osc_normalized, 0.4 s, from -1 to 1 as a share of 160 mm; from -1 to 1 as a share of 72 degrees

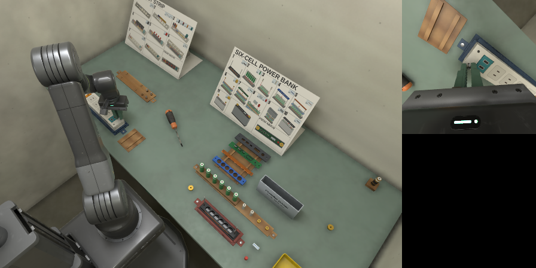R 339 363 891, 0 0 -100, -65 76 0, 8. Base. Camera 31 -435 1944, 39 38 -84, 70 -72 1

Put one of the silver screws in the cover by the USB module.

[-0.002, 0.002, -0.074, 0.000, 0.000, 0.000, 1.00, 0.000, 0.000, 0.000]
